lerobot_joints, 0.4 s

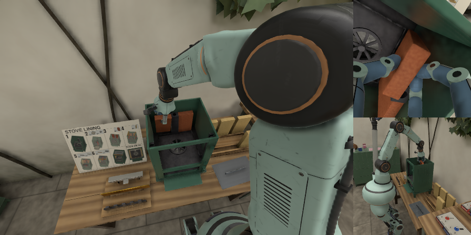R joints -19 16 105 6 38 13, 486 189 384, 21 17 -96, 98 0 22, 16, tips 0 -25 147, 5 10 142, -6 10 142. Torso joints 287. Base. Head -10 49. Camera 49 196 875, 64 -12 -76, -18 -98 0
{"j1.pos": -18.5, "j2.pos": 15.8, "j3.pos": 104.6, "j4.pos": 5.6, "j5.pos": 38.1, "j6.pos": 12.9, "grip.pos": 11, "thumb_x.pos": 0.0, "thumb_y.pos": -24.7, "thumb_z.pos": 146.5, "index_x.pos": 5.2, "index_y.pos": 10.1, "index_z.pos": 141.8, "middle_x.pos": -6.2, "middle_y.pos": 10.0, "middle_z.pos": 141.7, "t1.pos": 286.8, "forward.pos": 0.0, "left.pos": 0.0, "turn_left.pos": 0.0, "pan.pos": -10.4, "tilt.pos": 49.1}

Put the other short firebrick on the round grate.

{"j1.pos": -18.8, "j2.pos": 17.6, "j3.pos": 103.7, "j4.pos": 3.7, "j5.pos": 37.9, "j6.pos": 13.9, "grip.pos": 1, "thumb_x.pos": 0.0, "thumb_y.pos": 3.1, "thumb_z.pos": 132.0, "index_x.pos": -7.4, "index_y.pos": -9.2, "index_z.pos": 128.7, "middle_x.pos": 9.2, "middle_y.pos": -6.0, "middle_z.pos": 127.7, "t1.pos": 286.9, "forward.pos": 0.0, "left.pos": 0.0, "turn_left.pos": 0.0, "pan.pos": -10.6, "tilt.pos": 49.1}
